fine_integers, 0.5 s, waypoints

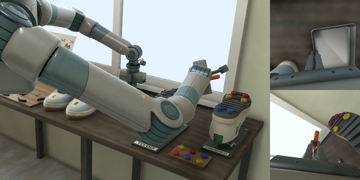R 793 172 244, 50 81 -31, 14 -42 -90, 16. L 553 485 20, 0 -1 -100, 76 -65 0, 6. Base. Camera 198 -1018 637, 23 91 -33, 97 -22 6
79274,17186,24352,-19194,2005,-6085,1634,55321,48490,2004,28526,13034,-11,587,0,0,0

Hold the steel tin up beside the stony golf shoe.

79390,17087,23756,-19208,1922,-6021,0,55385,48487,4516,28777,12532,-67,0,6,3,-3
